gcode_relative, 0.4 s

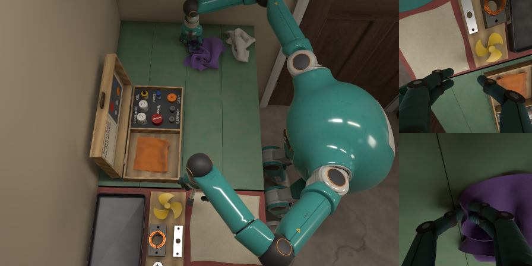R 502 -518 775, -2 -1 -100, -99 16 2, 7, tips 0 -11 143, 12 13 145, -12 12 144. L 509 216 934, 1 0 -100, 92 -39 0, 43, tips 0 31 146, 12 -29 147, -12 -30 147. Base. Camera 559 579 2126, -5 -43 -90, -100 4 4

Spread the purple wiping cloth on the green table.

T1 G91 G1 X0.0 Y0.1 Z-2.1 A0.0 B0.0 C0.0 S0.0
T1 M100 (thumb) 0.0 5.7 -1.6
T1 M100 (index) 0.0 -5.5 -1.0
T1 M100 (middle) 0.0 -6.1 -1.0
T2 G91 G1 X0.0 Y0.0 Z0.0 A0.0 B0.0 C0.0 S43.7
